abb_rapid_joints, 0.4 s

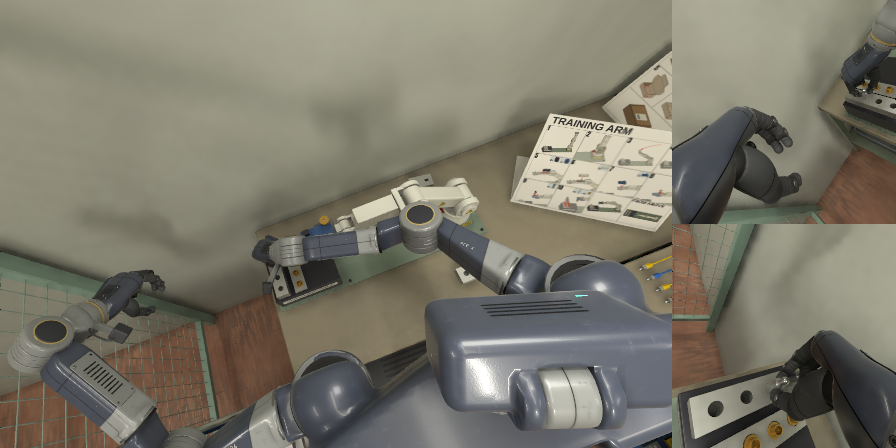R joints -34 73 -79 40 49 -50 37, 468 328 139, 0 4 -100, 70 71 3, 3, tips 15 34 124, 16 58 126, 7 45 63, -10 43 56, -22 42 51. L joints 90 87 -59 66 103 -92 -46, 403 563 363, 0 0 -100, -91 42 0, 34, tips 15 -22 124, 24 -71 125, 6 -71 125, -10 -40 66, -21 -39 60. Torso joints 598. Base. Camera 96 128 1065, 41 -2 -91, -33 -94 -13
T_ROB_R: MoveAbsJ [-33.8,72.9,-78.5,40.3,49.2,-50.0,37.2], vmax, fine, tool0;
T_ROB_R: g_MoveTo 3.0;
T_ROB_R: Set_thumb [15.3,33.5,123.9];
T_ROB_R: Set_index [15.8,57.8,125.6];
T_ROB_R: Set_middle [6.6,45.3,62.8];
T_ROB_R: Set_ring [-10.0,43.4,55.6];
T_ROB_R: Set_little [-22.0,42.1,51.1];
T_ROB_L: MoveAbsJ [90.3,87.3,-59.4,66.0,102.7,-92.0,-46.5], vmax, fine, tool0;
T_ROB_L: g_MoveTo 33.6;
T_ROB_L: Set_thumb [15.5,-22.3,124.5];
T_ROB_L: Set_index [23.7,-70.9,125.2];
T_ROB_L: Set_middle [6.1,-71.0,125.0];
T_ROB_L: Set_ring [-9.7,-40.4,66.1];
T_ROB_L: Set_little [-21.0,-39.3,59.6];
Set_torso [597.8];
Set_base [0.0,0.0,0.0];

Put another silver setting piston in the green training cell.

T_ROB_R: MoveAbsJ [-33.7,72.8,-78.6,40.4,49.1,-49.9,37.2], vmax, fine, tool0;
T_ROB_R: g_MoveTo 5.7;
T_ROB_R: Set_thumb [15.2,31.4,124.2];
T_ROB_R: Set_index [15.8,60.6,125.7];
T_ROB_R: Set_middle [6.6,45.2,62.6];
T_ROB_R: Set_ring [-10.1,43.7,55.4];
T_ROB_R: Set_little [-21.6,42.1,51.2];
T_ROB_L: g_MoveTo 33.9;
T_ROB_L: Set_thumb [15.3,-22.2,124.1];
T_ROB_L: Set_middle [6.1,-70.5,124.9];
T_ROB_L: Set_ring [-9.8,-40.4,66.1];
T_ROB_L: Set_little [-20.8,-39.3,59.7];
